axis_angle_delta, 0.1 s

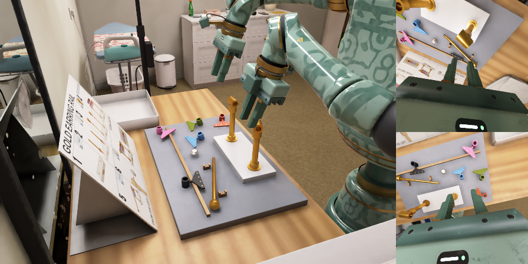R 396 -316 1085, 30 -7 -95, -5 -100 5, 41. L 411 -90 1050, 24 -15 -96, -11 98 -19, 24. Base. Camera 732 465 1387, -28 -81 -51, -94 34 -2

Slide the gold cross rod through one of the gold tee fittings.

right position: 0.0 0.0 0.0
left position: 3.8 0.5 -4.5; rotation: -0.21 0.30 0.93 28.0
base: 0.0 0.0 0.0
